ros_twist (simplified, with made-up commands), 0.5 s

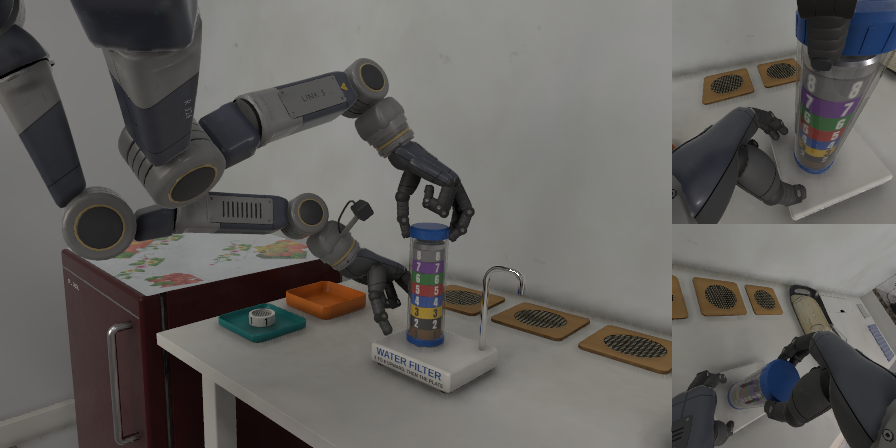R 593 -87 216, -1 1 -100, 67 -74 -1, 52, tips 16 14 124, 24 80 125, 6 81 125, -10 42 56, -22 42 51. L 593 -45 60, -1 -54 -84, -100 0 1, 72, tips 15 -3 124, 24 -90 125, 6 -91 125, -10 -40 66, -21 -39 60. Base. Camera -76 -592 388, 67 72 -19, 73 -68 1

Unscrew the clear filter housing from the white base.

right_twist: {linear: {x: 0.001, y: 0.000, z: 0.000}, angular: {x: 0.02, y: -0.01, z: 2.00}}
right_gripper: {position: 0.037}
right_thumb: {thumb_x: 0.000, thumb_y: 0.000, thumb_z: 0.000}
right_index: {index_x: 0.000, index_y: 0.000, index_z: 0.000}
right_middle: {middle_x: 0.000, middle_y: 0.000, middle_z: 0.000}
right_ring: {ring_x: 0.000, ring_y: 0.000, ring_z: 0.000}
right_little: {little_x: 0.000, little_y: 0.000, little_z: 0.000}
left_twist: {linear: {x: 0.000, y: 0.000, z: 0.000}, angular: {x: 0.00, y: 0.00, z: 0.00}}
left_gripper: {position: 0.072}
left_thumb: {thumb_x: 0.000, thumb_y: 0.000, thumb_z: 0.000}
left_index: {index_x: 0.000, index_y: 0.000, index_z: 0.000}
left_middle: {middle_x: 0.000, middle_y: 0.000, middle_z: 0.000}
left_ring: {ring_x: 0.000, ring_y: 0.000, ring_z: 0.000}
left_little: {little_x: 0.000, little_y: 0.000, little_z: 0.000}
cmd_vel: {linear: {x: 0.000, y: 0.000}, angular: {z: 0.000}}
